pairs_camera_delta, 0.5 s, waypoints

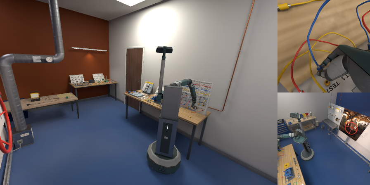R 1045 296 2111, 68 73 3, -58 51 64, 1, tips 14 35 124, 16 58 126, 6 45 63. Base. Camera 1711, 5 -96 -28

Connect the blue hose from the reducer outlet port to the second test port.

position x=+17 y=+10 z=+18 rotation rx=+0.3 ry=+0.1 rz=-0.2 grip=-1 thumb thumb_x=+4 thumb_y=+26 thumb_z=-10 index index_x=+5 index_y=-25 index_z=-11 middle middle_x=+0 middle_y=+1 middle_z=-1 | base forward=+0 left=+0 turn_left=+0.0
